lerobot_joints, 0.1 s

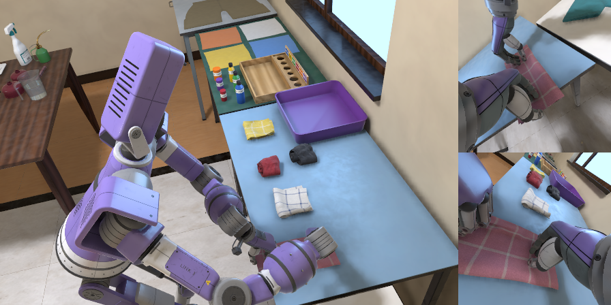R joints 76 29 -51 72 79 -68 -55, 558 -102 775, 0 -3 -100, 19 98 -3, 10, tips 15 34 124, 21 59 125, 4 60 125, -13 60 122. L joints 60 1 -67 103 5 -105 71, 390 -104 779, -18 -1 -98, -98 -5 18, 28, tips 15 -25 125, 21 -68 126, 4 -68 125, -13 -69 122. Torso joints 405. Base. Camera 367 -804 1876, -2 75 -66, 99 -9 -13
{"right_j1.pos": 75.7, "right_j2.pos": 29.2, "right_j3.pos": -51.4, "right_j4.pos": 72.0, "right_j5.pos": 79.2, "right_j6.pos": -68.2, "right_j7.pos": -54.7, "right_grip.pos": 11, "right_thumb_x.pos": 14.8, "right_thumb_y.pos": 33.9, "right_thumb_z.pos": 124.2, "right_index_x.pos": 21.0, "right_index_y.pos": 58.7, "right_index_z.pos": 125.2, "right_middle_x.pos": 4.1, "right_middle_y.pos": 59.7, "right_middle_z.pos": 125.1, "right_ring_x.pos": -12.9, "right_ring_y.pos": 60.3, "right_ring_z.pos": 122.0, "left_j1.pos": 59.8, "left_j2.pos": 1.4, "left_j3.pos": -67.4, "left_j4.pos": 103.0, "left_j5.pos": 5.0, "left_j6.pos": -104.8, "left_j7.pos": 71.4, "left_grip.pos": 29, "left_thumb_x.pos": 15.0, "left_thumb_y.pos": -25.4, "left_thumb_z.pos": 124.6, "left_index_x.pos": 20.8, "left_index_y.pos": -68.4, "left_index_z.pos": 125.7, "left_middle_x.pos": 4.0, "left_middle_y.pos": -68.1, "left_middle_z.pos": 125.4, "left_ring_x.pos": -12.8, "left_ring_y.pos": -69.3, "left_ring_z.pos": 121.9, "t1.pos": 405.1, "forward.pos": 0.0, "left.pos": 0.0, "turn_left.pos": 0.0}

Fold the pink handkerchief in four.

{"right_j1.pos": 75.7, "right_j2.pos": 29.0, "right_j3.pos": -51.6, "right_j4.pos": 71.5, "right_j5.pos": 79.3, "right_j6.pos": -68.4, "right_j7.pos": -54.9, "right_grip.pos": 13, "right_thumb_x.pos": 14.7, "right_thumb_y.pos": 34.1, "right_thumb_z.pos": 124.8, "right_index_x.pos": 21.1, "right_index_y.pos": 62.7, "right_index_z.pos": 127.1, "right_middle_x.pos": 4.1, "right_middle_y.pos": 59.8, "right_middle_z.pos": 125.6, "right_ring_x.pos": -12.9, "right_ring_y.pos": 60.3, "right_ring_z.pos": 122.0, "left_j1.pos": 59.7, "left_j2.pos": 1.4, "left_j3.pos": -67.4, "left_j4.pos": 102.8, "left_j5.pos": 5.1, "left_j6.pos": -104.8, "left_j7.pos": 71.4, "left_grip.pos": 30, "left_thumb_x.pos": 15.2, "left_thumb_y.pos": -25.5, "left_thumb_z.pos": 123.9, "left_index_x.pos": 21.0, "left_index_y.pos": -69.9, "left_index_z.pos": 126.3, "left_middle_x.pos": 4.0, "left_middle_y.pos": -68.1, "left_middle_z.pos": 125.5, "left_ring_x.pos": -12.8, "left_ring_y.pos": -69.6, "left_ring_z.pos": 122.0, "t1.pos": 404.9, "forward.pos": -0.1, "left.pos": 0.0, "turn_left.pos": 0.0}
